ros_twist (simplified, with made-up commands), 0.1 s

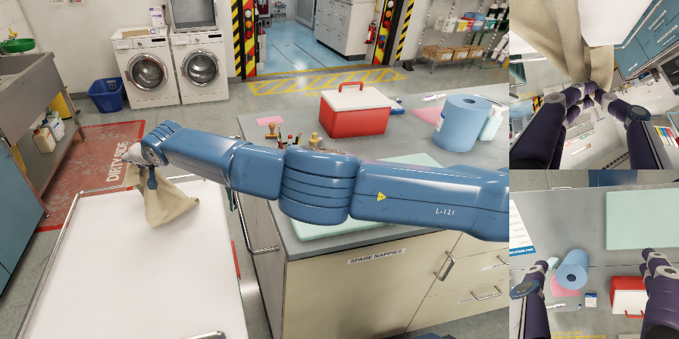R 546 -225 422, 0 0 -100, 0 100 0, 126, tips 0 -75 146, 12 74 147, -12 74 147. L 547 852 246, 70 42 -58, -23 90 38, 0, tips 0 7 145, 12 -4 147, -12 -5 147. Camera -136 678 676, 79 -15 -59, -21 -98 -3

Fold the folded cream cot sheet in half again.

right_twist: {linear: {x: 0.000, y: 0.000, z: 0.000}, angular: {x: 0.00, y: 0.00, z: 0.00}}
right_gripper: {position: 0.126}
right_thumb: {thumb_x: 0.000, thumb_y: 0.000, thumb_z: 0.000}
right_index: {index_x: 0.000, index_y: 0.000, index_z: 0.000}
right_middle: {middle_x: 0.000, middle_y: 0.000, middle_z: 0.000}
left_twist: {linear: {x: 0.001, y: -0.003, z: 0.004}, angular: {x: 0.00, y: 0.00, z: 0.00}}
left_gripper: {position: 0.000}
left_thumb: {thumb_x: 0.000, thumb_y: 0.000, thumb_z: 0.000}
left_index: {index_x: 0.000, index_y: 0.000, index_z: 0.000}
left_middle: {middle_x: 0.000, middle_y: 0.000, middle_z: 0.000}
